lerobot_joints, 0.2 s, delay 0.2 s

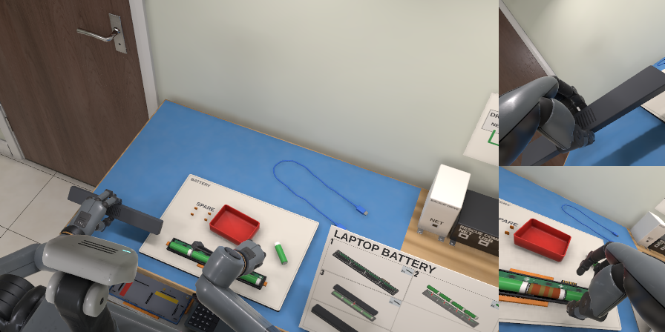R joints 26 35 -61 117 2 -89 95, 497 -50 74, 5 14 -99, 93 -35 0, 29, tips 17 15 124, 26 77 125, 6 44 75, -13 40 66. L joints -20 62 -19 101 -96 -25 153, 515 342 77, 71 -3 -71, -71 1 -71, 34, tips 16 -22 124, 26 -72 124, 6 -72 124, -14 -42 57. Torso joints 692. Base. Camera -197 -337 1409, 59 23 -78, 38 -92 2
{"right_j1.pos": 25.9, "right_j2.pos": 35.2, "right_j3.pos": -61.0, "right_j4.pos": 117.2, "right_j5.pos": 1.8, "right_j6.pos": -89.0, "right_j7.pos": 94.6, "right_grip.pos": 31, "right_thumb_x.pos": 16.7, "right_thumb_y.pos": 14.6, "right_thumb_z.pos": 123.6, "right_index_x.pos": 26.3, "right_index_y.pos": 77.0, "right_index_z.pos": 124.9, "right_middle_x.pos": 5.6, "right_middle_y.pos": 43.9, "right_middle_z.pos": 75.1, "right_ring_x.pos": -13.1, "right_ring_y.pos": 40.0, "right_ring_z.pos": 66.2, "left_j1.pos": -19.7, "left_j2.pos": 61.8, "left_j3.pos": -19.1, "left_j4.pos": 100.6, "left_j5.pos": -95.7, "left_j6.pos": -24.6, "left_j7.pos": 153.0, "left_grip.pos": 35, "left_thumb_x.pos": 16.3, "left_thumb_y.pos": -22.0, "left_thumb_z.pos": 123.6, "left_index_x.pos": 25.8, "left_index_y.pos": -71.8, "left_index_z.pos": 124.4, "left_middle_x.pos": 5.6, "left_middle_y.pos": -72.3, "left_middle_z.pos": 124.4, "left_ring_x.pos": -13.5, "left_ring_y.pos": -42.5, "left_ring_z.pos": 56.6, "t1.pos": 692.3, "forward.pos": 0.0, "left.pos": 0.0, "turn_left.pos": 0.0}

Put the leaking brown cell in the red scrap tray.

{"right_j1.pos": 27.6, "right_j2.pos": 30.0, "right_j3.pos": -63.2, "right_j4.pos": 113.0, "right_j5.pos": -0.4, "right_j6.pos": -90.1, "right_j7.pos": 96.4, "right_grip.pos": 4, "right_thumb_x.pos": 17.7, "right_thumb_y.pos": 36.2, "right_thumb_z.pos": 120.7, "right_index_x.pos": 24.6, "right_index_y.pos": 55.3, "right_index_z.pos": 121.0, "right_middle_x.pos": 5.6, "right_middle_y.pos": 43.9, "right_middle_z.pos": 73.1, "right_ring_x.pos": -13.1, "right_ring_y.pos": 40.0, "right_ring_z.pos": 64.2, "left_j1.pos": -19.6, "left_j2.pos": 61.8, "left_j3.pos": -19.1, "left_j4.pos": 100.5, "left_j5.pos": -95.7, "left_j6.pos": -24.6, "left_j7.pos": 153.1, "left_grip.pos": 20, "left_thumb_x.pos": 22.3, "left_thumb_y.pos": -61.0, "left_thumb_z.pos": 107.6, "left_index_x.pos": 23.8, "left_index_y.pos": -51.3, "left_index_z.pos": 118.6, "left_middle_x.pos": 5.6, "left_middle_y.pos": -51.7, "left_middle_z.pos": 116.7, "left_ring_x.pos": -13.3, "left_ring_y.pos": -41.7, "left_ring_z.pos": 57.1, "t1.pos": 692.3, "forward.pos": 0.0, "left.pos": 0.0, "turn_left.pos": 0.0}
